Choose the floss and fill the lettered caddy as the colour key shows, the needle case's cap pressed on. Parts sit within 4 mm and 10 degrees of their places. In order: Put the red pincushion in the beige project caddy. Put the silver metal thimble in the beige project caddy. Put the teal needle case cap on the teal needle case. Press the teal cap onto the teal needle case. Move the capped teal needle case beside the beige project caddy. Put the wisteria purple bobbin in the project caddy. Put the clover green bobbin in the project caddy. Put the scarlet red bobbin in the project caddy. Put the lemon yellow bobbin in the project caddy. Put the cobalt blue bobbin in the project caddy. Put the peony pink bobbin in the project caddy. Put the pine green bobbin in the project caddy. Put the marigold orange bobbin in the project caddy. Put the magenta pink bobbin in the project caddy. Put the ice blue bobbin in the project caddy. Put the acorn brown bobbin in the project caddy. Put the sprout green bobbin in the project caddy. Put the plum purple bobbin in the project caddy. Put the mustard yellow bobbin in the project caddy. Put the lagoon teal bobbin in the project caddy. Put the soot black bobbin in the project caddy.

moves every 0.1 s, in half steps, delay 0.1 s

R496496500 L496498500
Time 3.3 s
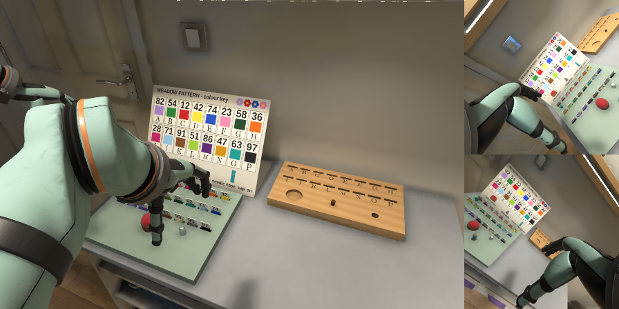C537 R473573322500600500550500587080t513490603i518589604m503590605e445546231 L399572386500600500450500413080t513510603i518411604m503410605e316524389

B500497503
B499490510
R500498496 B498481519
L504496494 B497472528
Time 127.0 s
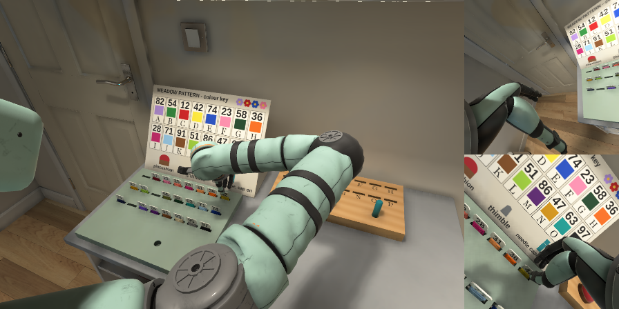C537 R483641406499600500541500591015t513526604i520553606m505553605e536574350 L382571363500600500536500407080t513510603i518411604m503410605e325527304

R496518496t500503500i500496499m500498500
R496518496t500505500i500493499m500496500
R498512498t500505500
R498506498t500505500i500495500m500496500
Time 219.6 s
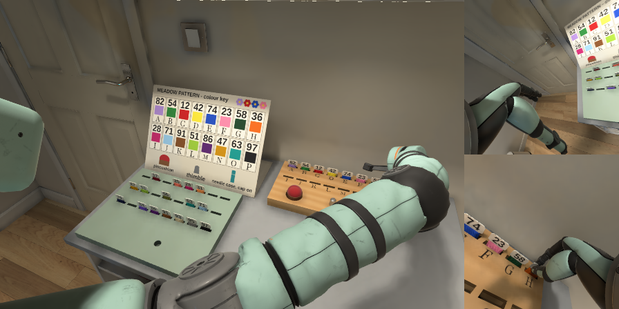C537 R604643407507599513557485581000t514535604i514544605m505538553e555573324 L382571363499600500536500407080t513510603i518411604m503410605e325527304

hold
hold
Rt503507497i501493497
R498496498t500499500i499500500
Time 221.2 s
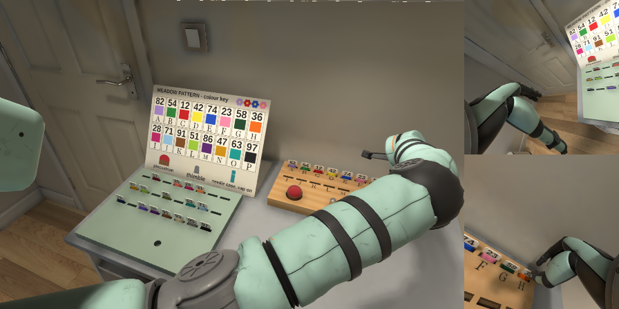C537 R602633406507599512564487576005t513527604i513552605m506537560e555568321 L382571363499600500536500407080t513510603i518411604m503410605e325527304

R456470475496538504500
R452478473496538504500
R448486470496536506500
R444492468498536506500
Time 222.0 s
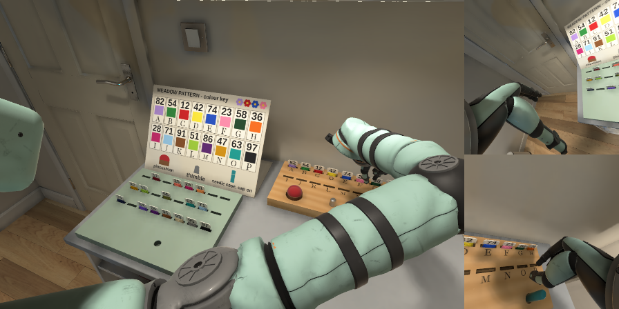C537 R579627393505600505595494530005t513527604i513552605m506537562e556561312 L382571363499600500536500407080t513510603i518411604m503410605e325527304

R413498450494536506500
R408500445494536506500
R410500447494530506500
R415498450496524506500
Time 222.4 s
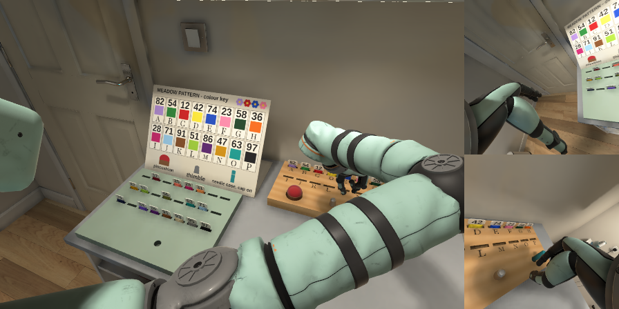C537 R558627382502600502600498502005t513527604i513552605m506537562e555560312 L382571363499600500536500407080t513510603i518411604m503410605e325527304

R429498457496518506500
R442500466496512504500
R458500475496508502500
R473498484496508502500
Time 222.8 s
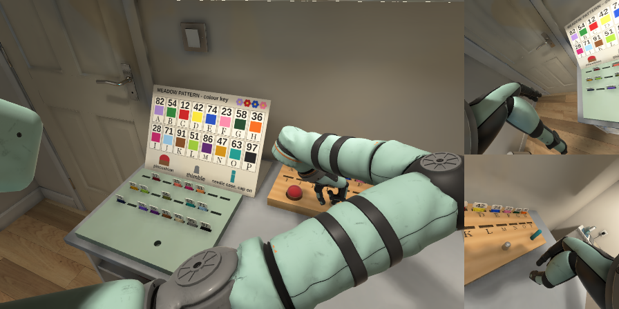C537 R547627375501600501600499492005t513527604i513552605m506537562e555560313 L382571363499600500536500407080t513510603i518411604m503410605e325527304

R487498491498530502500
R494498496500556502500
R498498498500576502500
R498498498498588502500e484516549
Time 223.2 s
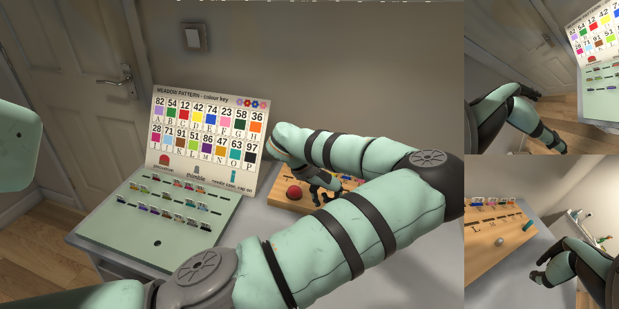C537 R544627374500600501593500462005t513527604i513552605m506537562e555562317 L382571363499600500536500407080t513510603i518411604m503410605e325527304

R498498498498592500500
R498496498500592498500
R498496496500594500500
R498496496500592500500
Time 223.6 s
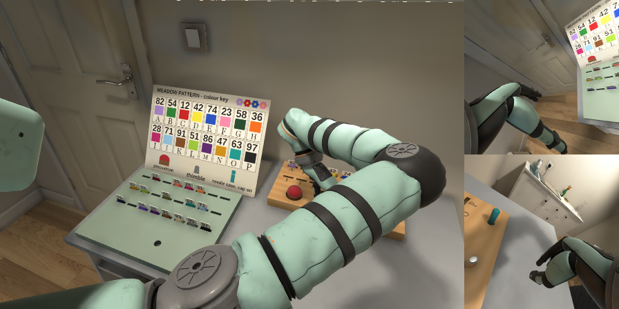C537 R544628374500600500546500411005t513527604i513552605m506537562e552565326 L382571363500600500536500407080t513510603i518411604m503410605e325527304

R498498496500592500500
R500498498500592500500
R500496498500594500500
R498496496500594500500
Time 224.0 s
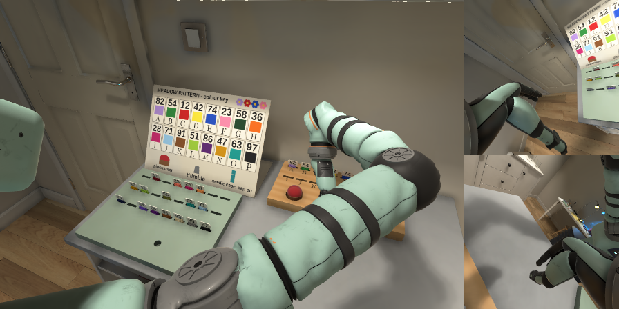C537 R544628374500600500467500405005t513527604i513552605m506537562e552568326 L382571363500600500536500407080t513510603i518411604m503410605e325527304

R498496496502592500500
R500496498502592500500
R500496498502594500500
R498496496502594500500
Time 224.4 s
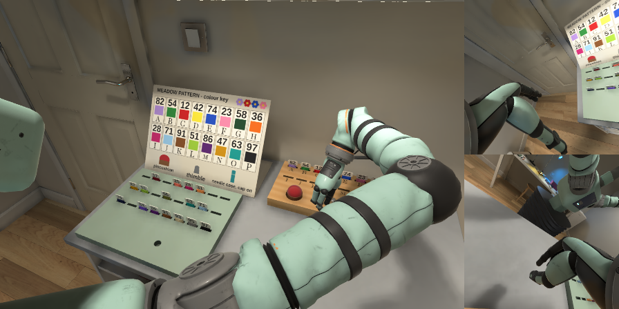C537 R545628374500600500414500450005t513527604i513552605m506537562e555566319 L382571363500600500536500407080t513510603i518411604m503410605e325527304

R498496496502594500500
R498496496502594500500
R498496498502594500500
R498496498502592500500e494458443
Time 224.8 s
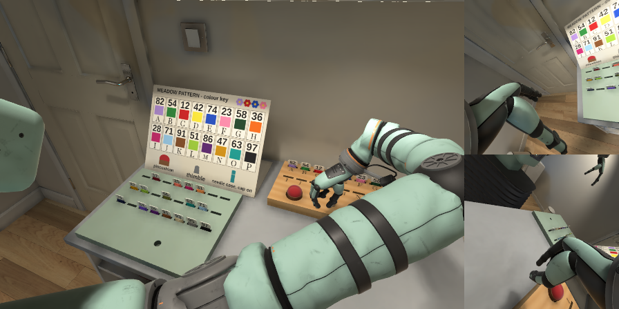C537 R544628374501600499401501510005t513527604i513552605m506537562e555558310 L382571363499600500536500407080t513510603i518411604m503410605e325527304

R498496496502574500500
R498496496502554500500
R498498496502528500500
R498496496502508500500
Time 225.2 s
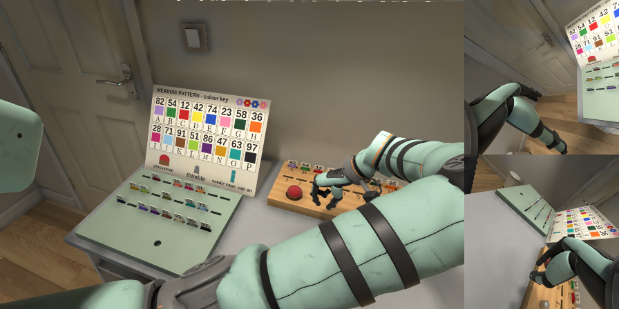C537 R544628374500600500418500558005t513527604i513552605m506537562e553550299 L382571363500600500536500407080t513510603i518411604m503410605e325527304

hold
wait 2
R498496498500500500500
Rt500498501i500502501m500500501
Rt499491502i500511502m499500508
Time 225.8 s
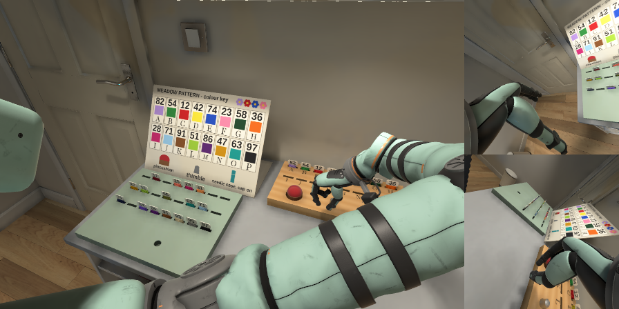C537 R544628374500600500419500558005t513526604i513552605m506537562e553549299 L382571363499600500536500407080t513510603i518411604m503410605e325527304

Rt499478502i501523502m498512529
Rt500472500i504528500m497534540
Rt501472497i505524497m500550532
Ri505515497m502536516
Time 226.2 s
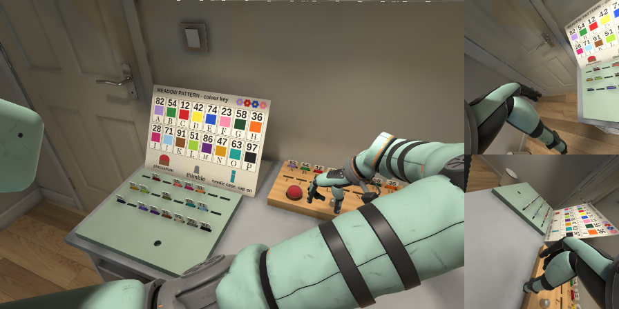C537 R544628374500600500419500558051t512503606i515578607m503555598e553550299 L382571363499600500536500407080t513510603i518411604m503410605e325527304

Ri504507498m502521502
Rt500496499m501510499
hold
hold
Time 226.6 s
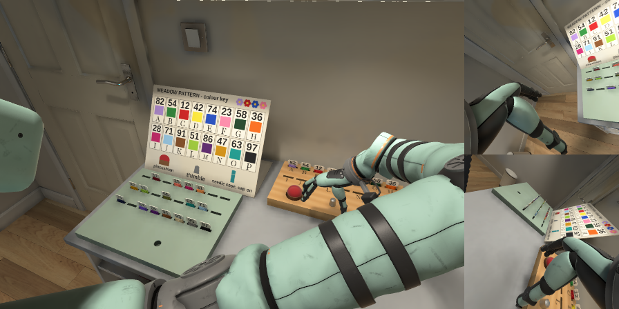C537 R544628374500600500419500558080t513490603i520589605m505587605e553550299 L382571363499600500536500407080t513510603i518411604m503410605e325527304

hold
hold
R486498503510510505500t500508501i500497501m500496500
R471498508517522509500t500514501i500491501m500490500
R465496512519528511500t500515501i500488501m500487500
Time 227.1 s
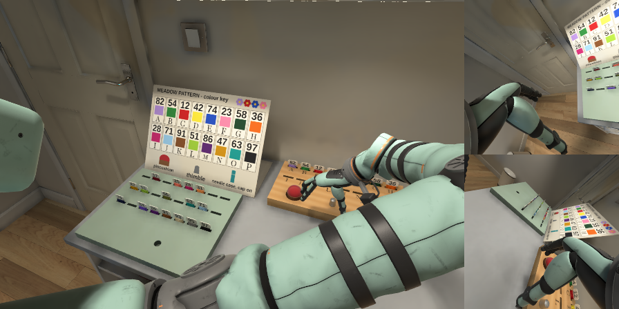C537 R543628374499600503420497560080t513491604i520588605m505589605e553549298 L382571363499600500536500407080t513510603i518411604m503410605e325527304

R463496513519528511500t500513500i500489500m500487500
R459496515517526511500t500513500i500490499m500488500
R455496517515526511500t500514500i500490500m500488500
R451496519515526511500t500514500i500489500m500488500
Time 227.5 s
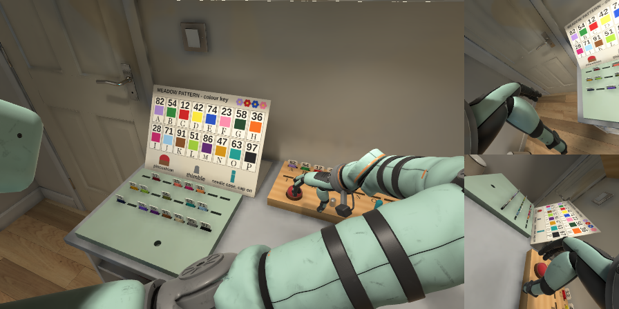C537 R534628379492598519437481575048t513511604i520572605m505571605e553549294 L382571363499600500536500407080t513510603i518411604m503410605e325527304

R446496520513524511500t500512500i500488500m500488500
R444496522509524509500t500509500i500488500m500488500
R442496524507524509500t500502500i500489500m500495500
R440496526505522508500t500503500i500494500m500495500
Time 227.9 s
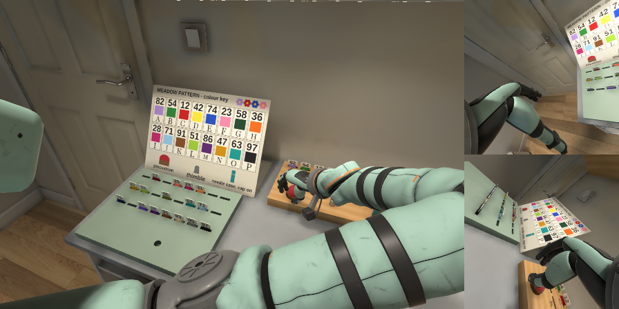C537 R524628384490596527452471583023t513523605i520560605m505558605e555552294 L382571363499600500536500407080t513510603i518411604m503410605e325527304

R440496528502522506500t500501500i500499500m500499500
R438494530500522504500t500507498i499497499m500496499
R436494530498522504500t500501500i500498500m500499500
R434496529494522504500t500505498i500496499m500497499
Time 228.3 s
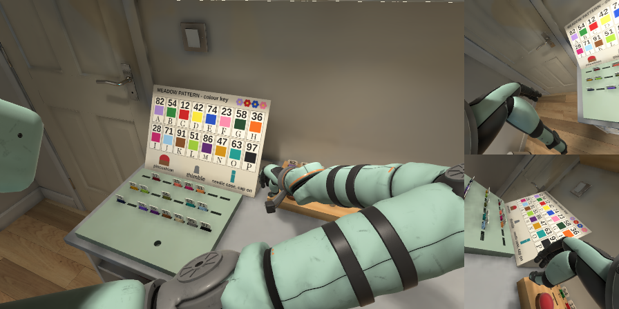C537 R511628390490595530469468589015t513526604i520554605m505554605e556555303 L382571363499600500536500407080t513510603i518411604m503410605e325527304

R434496529492522503500t500497500i500501500m500501500
R434494531492522501500t500498500i500501500m500500501
R434496531490522499500t500497501
R434496531488522499500
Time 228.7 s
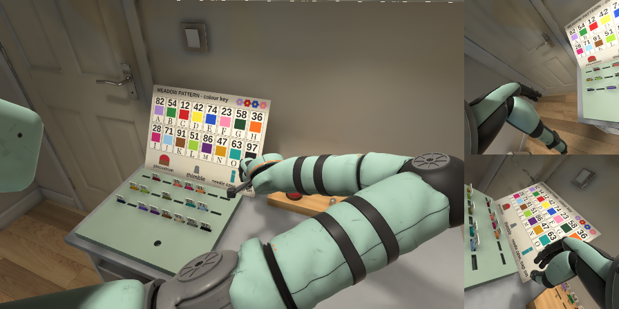C537 R497628398492596526485473595013t513527604i520552605m505553605e555563318 L382571363499600500536500407080t513510603i518411604m503410605e325527304

R432494531488522499500
R434494531488522499500
R436496530488522499500
R436496530488522499500
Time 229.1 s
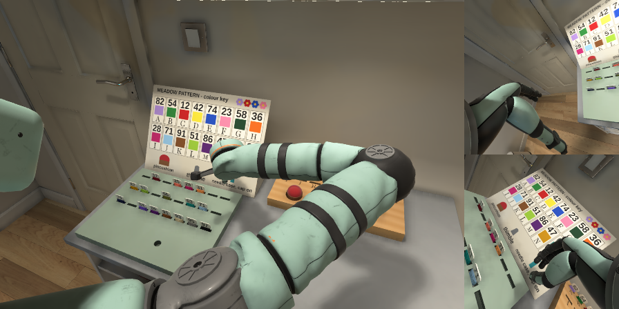C537 R480628406496599515504485599014t513526604i520553605m505553606e544574341 L382571363499600500536500407080t513510603i518411604m503410605e325527304

R438496528490522497500
R440498528490522497500
R442502526490524499500
R446504524492524499500
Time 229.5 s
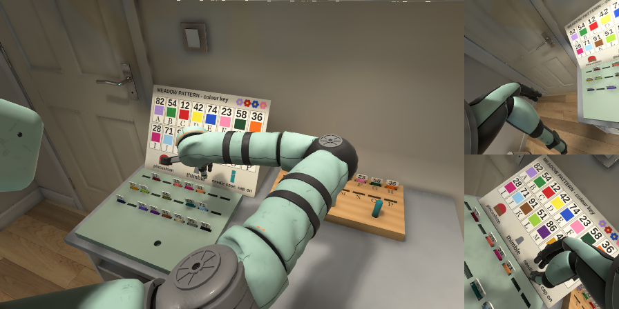C537 R469628411499600508518492598014t513526604i520553605m505553606e533577353 L382571363499600500536500407080t513510603i518411604m503410605e325527304

R450508525494522500500
R454516521494522500500
R461522517494520498500
R473528510496512500500
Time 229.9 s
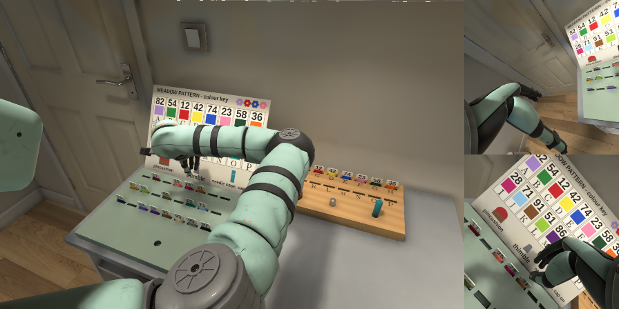C537 R456632417500600501537499593014t513526604i520553605m505553606e514580364 L382571363499600500536500407080t513510603i518411604m503410605e325527304

R486532505
R496534502
R500530498502500500500
R502516496
